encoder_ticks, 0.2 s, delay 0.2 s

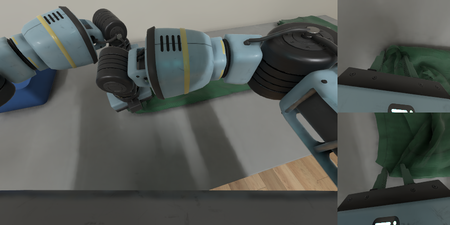R joints 127 -4 -97 88 77 -83 68, 492 110 17, 28 2 -96, 41 -91 11, 37. L joints 122 26 -90 74 -101 75 -121, 680 154 19, 28 -6 -96, 16 -98 11, 48. Torso joints 302. Base. Head 0 56. Camera 217 0 390, 56 0 -83, 0 -100 0
3495,2003,946,3049,2925,1107,2825,37,3434,2347,1025,2889,896,2905,669,48,302,0,0,2048,2049,2685

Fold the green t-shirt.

3494,2012,944,3052,2924,1106,2819,26,3434,2338,1025,2882,895,2906,672,36,302,0,0,2048,2049,2685
